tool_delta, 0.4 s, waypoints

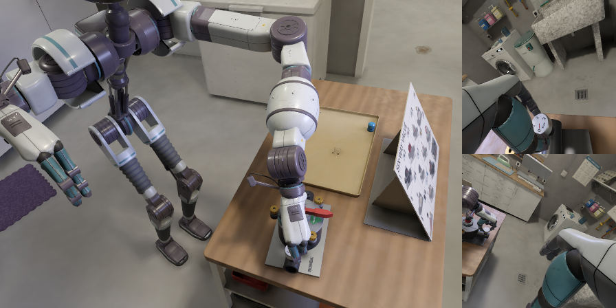R -408 502 491, 0 100 0, 77 0 -64, 119, tips 21 -14 152, 30 130 154, 6 130 155. L 65 892 523, 1 100 0, -17 0 99, 23, tips 22 -28 153, 22 -87 155, 9 -56 78. Base. Camera 1795, -8 69 72, 99 12 0

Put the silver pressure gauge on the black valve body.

R500500500 L501500500501502553485t501489498i502513498m500500500 B500500500
